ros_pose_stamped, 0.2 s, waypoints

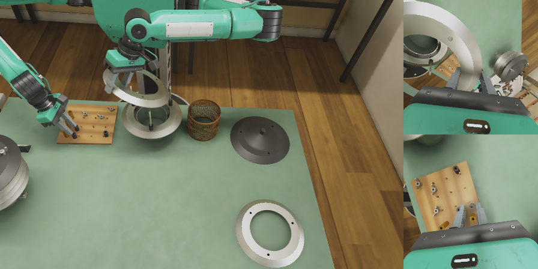R 574 -144 68, -1 39 -92, 100 1 0, 25. L 562 52 288, 26 -34 -90, 73 -54 42, 47. Camera 1215 336 945, -62 -1 -79, -11 99 8
right_pose: {position: {x: 0.5741, y: -0.1438, z: 0.0677}, orientation: {x: -0.692, y: -0.695, z: -0.137, w: 0.141}}
right_gripper: {position: 0.0245}
left_pose: {position: {x: 0.5617, y: 0.0516, z: 0.2881}, orientation: {x: 0.877, y: 0.427, z: 0.044, w: 0.216}}
left_gripper: {position: 0.0465}

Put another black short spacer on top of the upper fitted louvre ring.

right_pose: {position: {x: 0.5740, y: -0.1435, z: 0.0680}, orientation: {x: -0.692, y: -0.695, z: -0.137, w: 0.141}}
left_pose: {position: {x: 0.5577, y: 0.0489, z: 0.2847}, orientation: {x: 0.899, y: 0.407, z: 0.035, w: 0.159}}
left_gripper: {position: 0.0366}
